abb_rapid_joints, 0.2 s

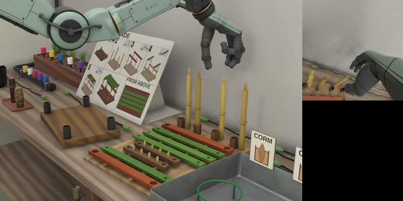R joints 17 52 60 1 -76 -2, 848 -206 265, 0 1 -100, 97 -26 -1, 52, tips 20 20 149, 30 92 150, 8 91 150, -13 48 80. Torso joints 756. Base. Camera -71 -1101 585, 56 76 -33, 80 -60 -1
MoveAbsJ [16.8,51.9,60.5,1.3,-75.7,-1.7], vmax, fine, tool0;
g_MoveTo 52.3;
Set_thumb [19.6,20.1,148.8];
Set_index [30.5,91.5,149.7];
Set_middle [7.9,91.5,149.8];
Set_ring [-13.5,48.4,80.0];
Set_torso [756.0];
Set_base [0.0,0.0,0.0];

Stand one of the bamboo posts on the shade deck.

MoveAbsJ [16.7,51.8,60.5,1.2,-75.1,-1.7], vmax, fine, tool0;
g_MoveTo 52.6;
Set_thumb [19.7,19.9,148.8];
Set_index [31.2,92.0,150.2];
Set_middle [7.9,91.6,149.9];
Set_ring [-13.5,48.4,80.1];
